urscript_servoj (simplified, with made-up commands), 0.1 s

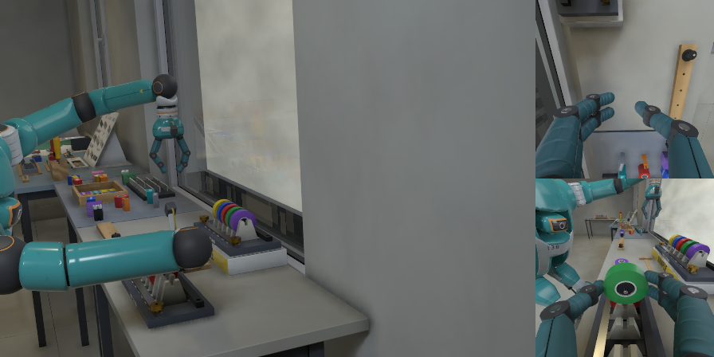R joints 64 68 -25 69 147 -96 -4, 512 -261 127, -22 95 -23, 97 24 5, 53, tips 0 -35 145, 12 34 147, -12 36 147. L joints 119 84 -72 92 -77 99 -134, 539 330 192, -1 1 -100, -99 -16 0, 28, tips 0 23 145, 12 -22 147, -12 -22 147. Torso joints 347. Base. Camera 547 -1529 487, 14 97 -18, 99 -16 -6
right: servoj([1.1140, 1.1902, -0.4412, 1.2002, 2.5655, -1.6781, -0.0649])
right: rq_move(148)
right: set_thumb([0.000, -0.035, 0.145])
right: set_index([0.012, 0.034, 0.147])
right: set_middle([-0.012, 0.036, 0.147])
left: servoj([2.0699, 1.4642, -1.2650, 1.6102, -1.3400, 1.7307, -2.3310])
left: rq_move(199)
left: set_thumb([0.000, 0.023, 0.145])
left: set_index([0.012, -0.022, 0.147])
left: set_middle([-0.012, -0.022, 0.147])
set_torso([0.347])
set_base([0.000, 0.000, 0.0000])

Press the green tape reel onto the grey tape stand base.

right: servoj([1.1117, 1.1676, -0.4528, 1.1584, 2.5457, -1.6986, -0.0859])
right: rq_move(179)
right: set_thumb([0.000, -0.019, 0.142])
right: set_index([0.012, 0.021, 0.144])
right: set_middle([-0.012, 0.022, 0.144])
left: rq_move(201)
left: set_thumb([0.000, 0.022, 0.145])
set_base([0.000, 0.000, 0.0001])
